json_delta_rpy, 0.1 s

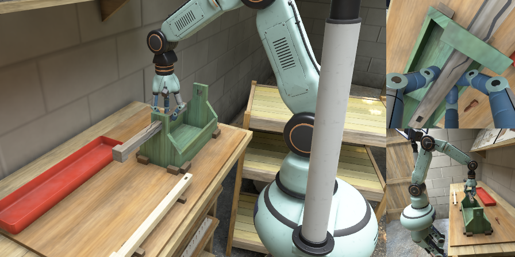R 442 -45 183, -7 0 -100, 100 1 -7, 18, tips 0 -24 147, 10 9 143, -11 9 143. Base. Camera -56 798 676, 37 -79 -48, -89 -45 4

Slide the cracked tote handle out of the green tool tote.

{"arm": {"position": {"x": 0.0, "y": -2.3, "z": 0.2}, "grip": 0.16, "thumb": {"thumb_x": 0.0, "thumb_y": -2.8, "thumb_z": 0.1}, "index": {"index_x": 2.4, "index_y": 1.4, "index_z": 0.0}, "middle": {"middle_x": -2.4, "middle_y": 1.4, "middle_z": 0.1}}}
